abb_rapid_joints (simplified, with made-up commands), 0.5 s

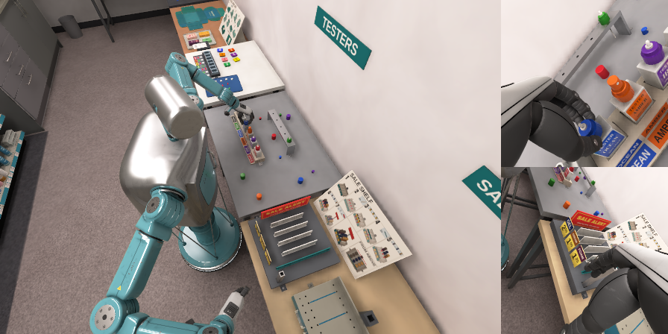R joints 124 116 -114 108 113 -80 -67, 280 -484 188, 0 0 -100, 51 86 0, 96, tips 15 -12 123, 21 106 124, 4 106 125. L joints 77 119 -110 129 41 -25 47, 271 489 96, 0 0 -100, -99 -13 0, 19, tips 16 -30 124, 24 -64 125, 7 -64 125. Torso joints 342. Base. Camera 355 -535 1114, -4 56 -83, 100 4 -2
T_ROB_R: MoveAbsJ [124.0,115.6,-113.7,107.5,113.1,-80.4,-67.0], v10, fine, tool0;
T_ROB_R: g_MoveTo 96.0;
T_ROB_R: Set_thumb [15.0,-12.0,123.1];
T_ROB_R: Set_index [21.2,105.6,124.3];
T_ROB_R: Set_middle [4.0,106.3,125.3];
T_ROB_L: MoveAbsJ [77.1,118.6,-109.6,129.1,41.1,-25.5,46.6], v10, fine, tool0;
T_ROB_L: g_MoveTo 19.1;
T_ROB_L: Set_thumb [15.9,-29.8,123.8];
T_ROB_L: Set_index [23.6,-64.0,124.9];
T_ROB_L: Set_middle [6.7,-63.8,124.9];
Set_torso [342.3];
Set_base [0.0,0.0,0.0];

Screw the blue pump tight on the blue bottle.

T_ROB_L: MoveAbsJ [41.6,116.0,-86.4,122.6,65.1,-2.8,19.2], v300, fine, tool0;
T_ROB_L: g_MoveTo 4.6;
T_ROB_L: Set_thumb [15.8,-40.7,121.9];
T_ROB_L: Set_index [22.6,-57.0,123.4];
T_ROB_L: Set_middle [5.8,-57.7,122.9];
Set_base [-0.3,0.2,0.0];
